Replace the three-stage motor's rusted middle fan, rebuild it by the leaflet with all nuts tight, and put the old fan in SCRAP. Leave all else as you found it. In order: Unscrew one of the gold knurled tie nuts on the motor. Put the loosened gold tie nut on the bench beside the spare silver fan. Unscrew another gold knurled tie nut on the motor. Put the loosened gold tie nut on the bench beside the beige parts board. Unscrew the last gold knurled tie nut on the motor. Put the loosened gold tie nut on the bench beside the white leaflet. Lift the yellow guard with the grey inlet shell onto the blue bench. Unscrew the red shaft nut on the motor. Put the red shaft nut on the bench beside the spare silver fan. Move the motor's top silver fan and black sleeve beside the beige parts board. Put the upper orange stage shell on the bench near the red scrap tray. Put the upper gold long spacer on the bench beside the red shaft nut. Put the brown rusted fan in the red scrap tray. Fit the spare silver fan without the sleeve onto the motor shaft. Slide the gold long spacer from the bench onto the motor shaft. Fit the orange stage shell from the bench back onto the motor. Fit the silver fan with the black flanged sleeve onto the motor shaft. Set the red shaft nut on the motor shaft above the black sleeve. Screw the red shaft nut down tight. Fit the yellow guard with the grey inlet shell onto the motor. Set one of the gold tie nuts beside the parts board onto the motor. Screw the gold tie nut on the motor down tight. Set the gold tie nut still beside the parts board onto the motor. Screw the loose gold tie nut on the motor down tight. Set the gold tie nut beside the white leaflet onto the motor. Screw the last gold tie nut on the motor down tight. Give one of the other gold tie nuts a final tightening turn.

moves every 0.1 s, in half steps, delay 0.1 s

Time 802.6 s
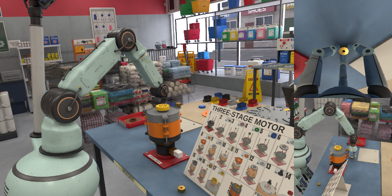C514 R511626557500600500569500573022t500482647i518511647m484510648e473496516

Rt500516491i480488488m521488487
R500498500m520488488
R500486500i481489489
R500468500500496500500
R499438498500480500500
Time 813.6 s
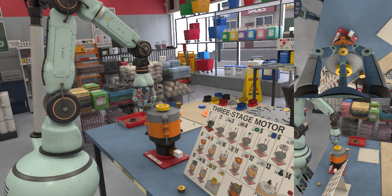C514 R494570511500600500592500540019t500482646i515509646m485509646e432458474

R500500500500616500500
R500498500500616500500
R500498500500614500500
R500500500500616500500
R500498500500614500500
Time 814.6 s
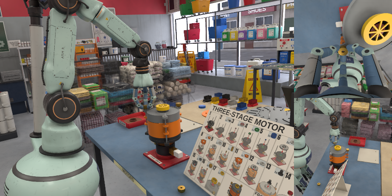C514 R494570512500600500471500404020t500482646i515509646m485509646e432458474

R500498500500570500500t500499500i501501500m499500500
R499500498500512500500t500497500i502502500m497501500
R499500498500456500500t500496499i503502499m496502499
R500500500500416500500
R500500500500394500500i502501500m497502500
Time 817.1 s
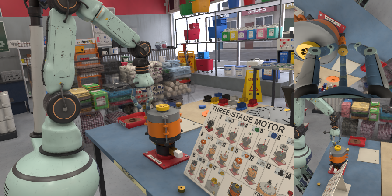C514 R493570511500600500433500574033t500476647i521512647m479512646e432458474

R500500500500386500500
R500500500500386500500t500505500i496497500m504498500
R500500500500404500500
R500500500500424500500t500505500i496497500m504498500
R500500500500456500500t500505500i496497500m504498500
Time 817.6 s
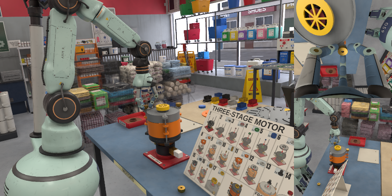C514 R494570511500600500401500485025t500479647i518510647m482511646e432458474

Rt500501500i496498500m504498500
Rt500503499i497498499m503498499
Rt500510495i489494494m511494494
R500500500500506500500t500516492i482490489m517490489
R500500500500530500500t500518491i480489488m519489488
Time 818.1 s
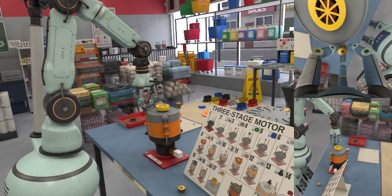C514 R494570511500600500404500473021t500481647i516509647m484509646e432458474

R500500500500560500500t500517492i481489488
R500498500500588500500t500516492m518488489
R500498500500606500500m517487489
R500500500500612500500
R500498500500616500500
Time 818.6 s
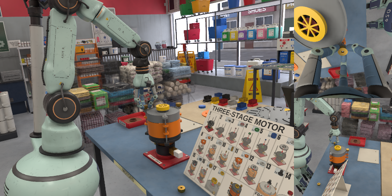C514 R494570511500600500410500543020t500482646i515508646m485511646e432458474

R500498500500616500500
R500498500500614500500
R500498500498614501500
R500498500498614501500i481491489m516485489
R502498499500616500500
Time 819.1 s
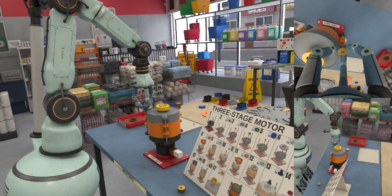C514 R494570512500600500496500600020t500482646i515508646m485511646e432458474

R500498497500618500500
R499498498500616500500
R499500498500614500500
R499498498500614500500
R499498498498614501500
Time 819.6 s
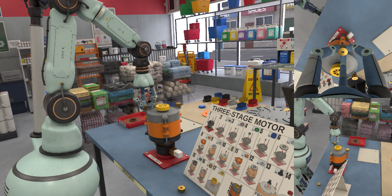C514 R494570512500600500581500558020t500482646i515509646m485510646e432458474

R499500498498614501500
R499498498500614500500
R499498498500614500500
R499498498500616500500
R499498498500614500500
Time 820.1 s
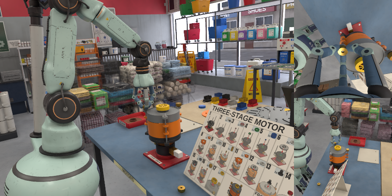C514 R494570512500600500589500455020t500482646i515509646m485510646e432458474

R497498500500616500500
R497498500500614500500
R498500501500616500500
R498498501500616500500
R498498501498612501500t500512494i485492492m513489492
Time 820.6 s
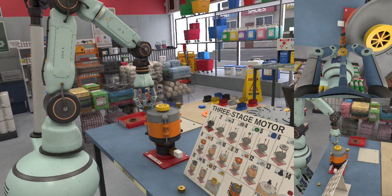C514 R494570511500600500503500400020t500482646i515509646m485510646e432458474

R500500500498596501500t500504499i495497498m504496498
R500498500500570500500t500499500i501501500m499500500
R498498501500514500500t500497500i503502500m497501500
R498500501500456500500t500496500i503502500m497502500
R500500500500414500500
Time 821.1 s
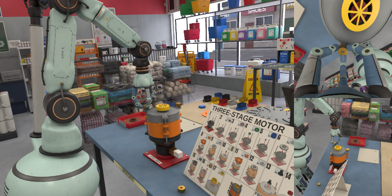C514 R494570511500600500439500421024t500479647i517510647m483511646e432458474

R500500500500394500500t500498500
R500500500500386500500i502501500m498501500
R500500500502386499500t500499500
R500500500502384499500
R500500500500386500500i501501500
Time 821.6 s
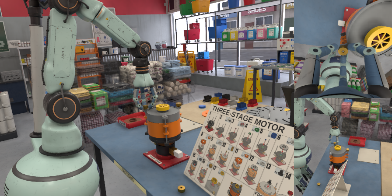C514 R494570512500600500540500408031t500476647i520512646m480512646e431458474

R500500500500388500500
R500500500500384500500
R500500500500384500500
R500500500500386500500
R500500500501384502500
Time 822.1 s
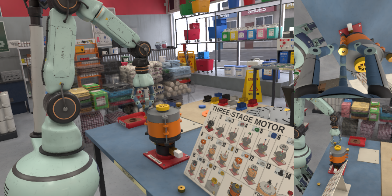C514 R493570511500600500598500481032t500476647i521512646m479513646e431458474

R500500500501386502500
R502500499500386500500
R500500500500384500500
R500500500500384500500
R500500500500386500500
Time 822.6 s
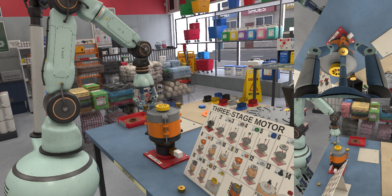C514 R494570511500600500562500578032t500476647i521512646m479513646e432458474

R500500500500386500500
R500500500500384500500
R500500500502386499500
R500500500502386499500
R500500500500386500500
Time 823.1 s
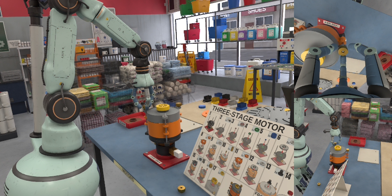C514 R494570511500600500450500587032t500476647i521512646m479513646e432458474

R500500500500386500500
R500500500500386500500
R500500500500388500500t500505500i496498500m503497500
R500500500500402500500
R500500500500424500500t500506500i496497500m504497500
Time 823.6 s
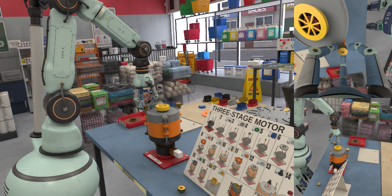C514 R494570511500600500400500508031t500477647i521512646m480512646e432458474

R500500500500456500500t500506500i496497500m504498500
Rt500500499i496497500m504498500
Rt500502499i499500500m501500500
Rt500508496i492496496m508496496
R500500500500504500500t500515493i485491491m515492491
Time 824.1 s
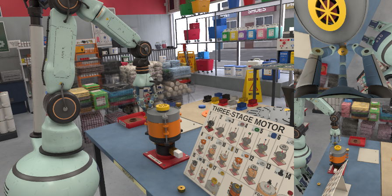C514 R494570511500600500404500473023t500480647i516509647m483509647e432458474

R500500500500530500500t500519491i480488487m520489487
R500500500500560500500i481488488m520489488
R500500500500588500500t500517492i481489489m518488489
R499498498500606500500
R497498500500614500500
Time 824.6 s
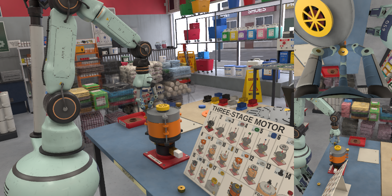C514 R494570512500600500401500513019t500483646i516508646m485510646e432458474

R498500501500614500500
R500500500500616500500
R500498500500616500500
R500498500498616501500
R500500500498616501500i480490488m518487489
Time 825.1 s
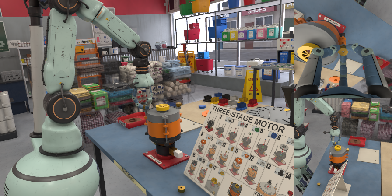C514 R494570511500600500465500594019t500483646i516508646m485510646e432458474

R500500500500616500500
R500500500500614500500
R500500500500616500500
R500498500500616500500
R500498500500614500500
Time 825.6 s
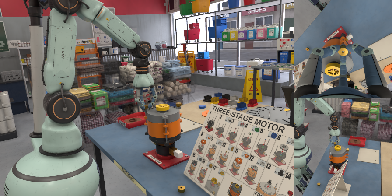C514 R494570512500600500575500567019t500483646i515509646m485509646e432458474

R500500500500614500500
R500500500500614500500
R500500500500614500500
R500500500500614500500
R500498500498616501500
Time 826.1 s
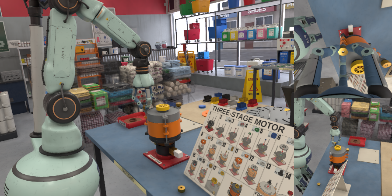C514 R494570512500600500594500466019t500483646i515509646m485509646e432458474

R499498498498616501500
R499500498500614500500
R499500498499616498500t500516492m517486489
R499500498499616498500
R500500500500614500500
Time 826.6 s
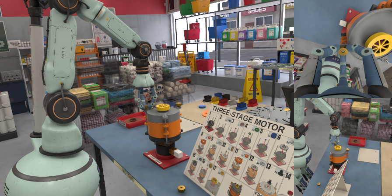C514 R494570512500600500514500401019t500483646i515509646m485509646e432458474

R499498498500614500500t500512495i485492492m513490493
R499498498500596500500t500504499i495497498m505497498
R500500500500570500500t500499500i501500500m499501500
R500500500500512500500t500497500i503502500m498502500
R500500500500456500500t500496499i504503499m496502499
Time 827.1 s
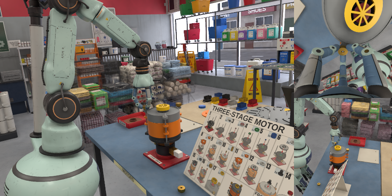C514 R494570511500600500436500423023t500481647i517509646m483510646e432458474

R500500500500416500500i503502500
R500500500500396500500m498501500
R500500500500388500500t500498500i501501501
R500500500500386500500i501501500m499501501
R500500500500388500500i501501500
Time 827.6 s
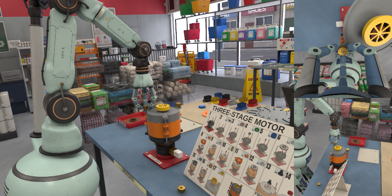C514 R494570511500600500508500400030t500477646i520511646m480512646e432458474

R500500500500386500500
R500500500500388500500m499500500
R500500500500386500500
R500500500501386502500
R500500500501386502500
